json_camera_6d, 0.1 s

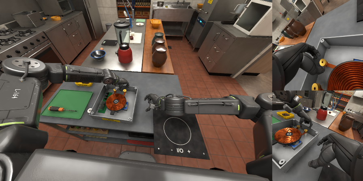R 59 83 538, -43 57 69, -6 -79 61, 40, tips 12 3 105, 13 75 105, 5 36 62, -8 34 56, -17 33 50. L -91 -14 697, -2 63 78, -74 52 -43, 36, tips 12 -15 104, 20 -64 105, 5 -63 105, -8 -34 55, -18 -33 50. Base. Head 6 52. Camera 626, 0 -62 -78
{"right": {"position": [0.059, 0.083, 0.538], "rotation": [-0.899, -0.227, -0.375, -0.058, -0.786, 0.615], "gripper": 0.040, "thumb": [0.012, 0.003, 0.105], "index": [0.013, 0.075, 0.105], "middle": [0.005, 0.036, 0.062], "ring": [-0.008, 0.034, 0.056], "little": [-0.017, 0.033, 0.050]}, "left": {"position": [-0.091, -0.014, 0.697], "rotation": [0.675, 0.582, -0.453, -0.737, 0.518, -0.433], "gripper": 0.036, "thumb": [0.012, -0.015, 0.104], "index": [0.020, -0.064, 0.105], "middle": [0.005, -0.063, 0.105], "ring": [-0.008, -0.034, 0.055], "little": [-0.018, -0.033, 0.050]}, "base": [0.000, 0.000, 0.000], "head": [0.100, 0.899]}

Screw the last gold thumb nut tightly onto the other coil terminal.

{"right": {"position": [0.059, 0.083, 0.538], "rotation": [-0.899, -0.226, -0.374, -0.058, -0.786, 0.615], "gripper": 0.040, "thumb": [0.012, 0.004, 0.104], "index": [0.013, 0.075, 0.105], "middle": [0.006, 0.036, 0.062], "ring": [-0.008, 0.034, 0.055], "little": [-0.017, 0.033, 0.050]}, "left": {"position": [-0.090, -0.016, 0.696], "rotation": [0.908, 0.328, -0.260, -0.419, 0.710, -0.566], "gripper": 0.036, "thumb": [0.013, -0.015, 0.104], "index": [0.020, -0.064, 0.105], "middle": [0.005, -0.064, 0.105], "ring": [-0.008, -0.034, 0.055], "little": [-0.018, -0.033, 0.049]}, "base": [0.000, 0.000, 0.000], "head": [0.100, 0.899]}
